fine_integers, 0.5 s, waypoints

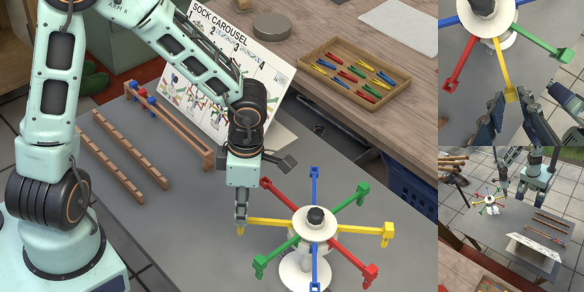R 361 -96 203, -1 0 -100, -66 -75 0, 26. Base. Camera -121 -688 1152, 41 57 -71, 82 -58 0
36127,-9575,20279,29379,-11042,-70,2606,0,0,0

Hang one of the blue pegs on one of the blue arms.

36160,-9352,21595,29454,-10819,-54,3630,5,16,0
